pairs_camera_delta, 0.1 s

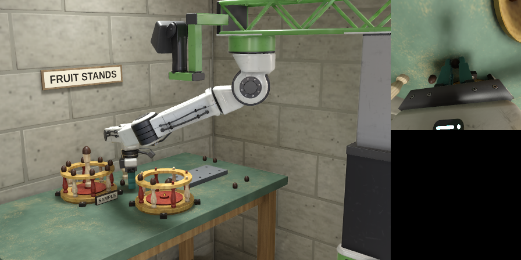R -264 229 1816, 2 98 21, 15 21 -97, 19. Base. Camera 625, -1 -98 -21

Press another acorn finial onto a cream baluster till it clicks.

position x=+2 y=-30 z=-12 rotation rx=-0.1 ry=+0.0 rz=+0.0 grip=-19 | base forward=+0 left=+0 turn_left=+0.0
